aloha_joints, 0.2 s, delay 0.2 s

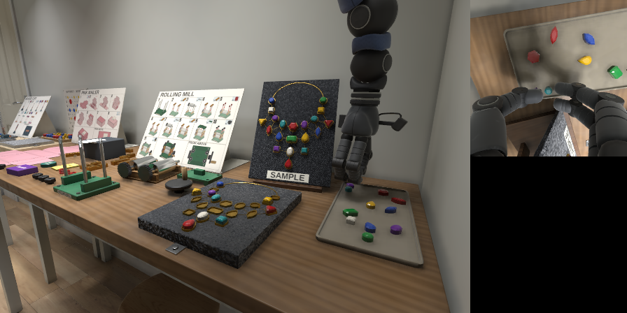R joints -2 97 -105 83 20 14 -13, -46 -960 36, 4 1 -100, -27 96 0, 17, tips 0 -21 158, 15 19 160, -15 19 160. Torso joints 947. Base. Camera -388 -424 228, 84 -50 -23, -51 -86 -1
[-0.029, 1.689, -1.840, 1.443, 0.346, 0.245, -0.224, 0.11, 0.000, -0.021, 0.158, 0.015, 0.019, 0.160, -0.015, 0.019, 0.160, 0.947, 0.000, 0.000, 0.000]

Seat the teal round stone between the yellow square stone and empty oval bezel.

[-0.029, 1.688, -1.833, 1.443, 0.328, 0.244, -0.230, 0.11, 0.000, -0.021, 0.158, 0.015, 0.019, 0.160, -0.015, 0.020, 0.160, 0.946, 0.000, 0.000, 0.000]
